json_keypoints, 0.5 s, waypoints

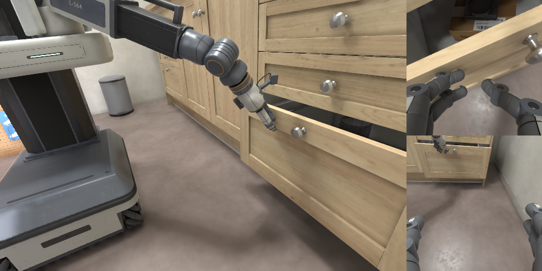R 629 -86 389, 12 88 -46, 99 -7 13, 126, tips 0 -75 146, 12 74 147, -12 74 147. L 477 651 219, 7 58 -81, 89 -40 -20, 19, tips 0 18 145, 12 -20 148, -12 -16 146. Camera 898 258 475, -82 34 -45, 43 90 -10
{"right": {"points": [614.4, -191.4, 444.7, 557.0, -80.7, 379.9, 701.5, -91.2, 398.7], "thumb": [0.0, -74.9, 145.6], "index": [11.5, 73.6, 146.8], "middle": [-11.5, 73.6, 146.8]}, "left": {"points": [468.3, 581.9, 317.0, 494.6, 643.2, 215.4, 459.5, 658.8, 223.3], "thumb": [0.0, 18.0, 145.2], "index": [11.5, -20.5, 148.2], "middle": [-11.5, -16.4, 146.2]}}

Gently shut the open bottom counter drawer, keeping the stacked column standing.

{"right": {"points": [614.3, -191.6, 444.7, 557.1, -80.9, 379.8, 701.5, -91.4, 398.8]}, "left": {"points": [466.5, 638.4, 318.2, 496.9, 698.4, 216.4, 456.7, 714.9, 223.7], "thumb": [0.0, 18.2, 145.2], "index": [11.5, -28.8, 148.9], "middle": [-11.5, -17.1, 146.1]}}
